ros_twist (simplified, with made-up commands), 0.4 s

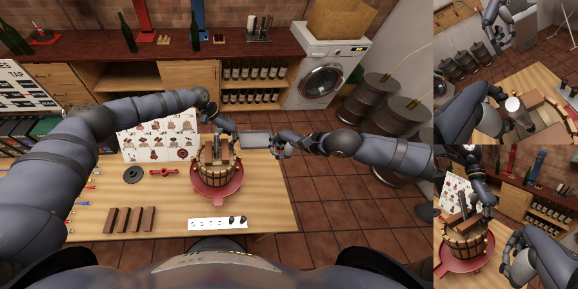R 437 -198 324, -10 38 -92, 97 26 0, 0, tips 17 40 106, 19 51 107, 6 44 68, -10 41 61, -21 40 55. L 515 -35 272, -25 5 -97, -3 100 6, 25, tips 14 -26 124, 23 -66 125, 6 -66 125, -11 -43 56, -22 -42 51. Base. Head 0 55. Camera 122 0 831, 57 0 -82, 0 -100 0

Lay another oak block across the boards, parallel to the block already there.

right_twist: {linear: {x: 0.000, y: 0.000, z: 0.000}, angular: {x: 0.00, y: 0.00, z: 0.00}}
right_gripper: {position: 0.000}
right_thumb: {thumb_x: 0.000, thumb_y: 0.000, thumb_z: 0.000}
right_index: {index_x: 0.000, index_y: 0.000, index_z: 0.000}
right_middle: {middle_x: 0.000, middle_y: 0.000, middle_z: 0.000}
right_ring: {ring_x: 0.000, ring_y: 0.000, ring_z: 0.000}
right_little: {little_x: 0.000, little_y: 0.000, little_z: 0.000}
left_twist: {linear: {x: -0.001, y: 0.004, z: -0.014}, angular: {x: -0.02, y: -0.03, z: 0.03}}
left_gripper: {position: 0.010}
left_thumb: {thumb_x: 0.000, thumb_y: 0.000, thumb_z: 0.000}
left_index: {index_x: 0.000, index_y: 0.000, index_z: 0.000}
left_middle: {middle_x: 0.000, middle_y: 0.000, middle_z: 0.000}
left_ring: {ring_x: 0.000, ring_y: 0.000, ring_z: 0.000}
left_little: {little_x: 0.000, little_y: 0.000, little_z: 0.000}
cmd_vel: {linear: {x: 0.000, y: 0.000}, angular: {z: 0.000}}
head: {pan: 0.00, tilt: 0.00}
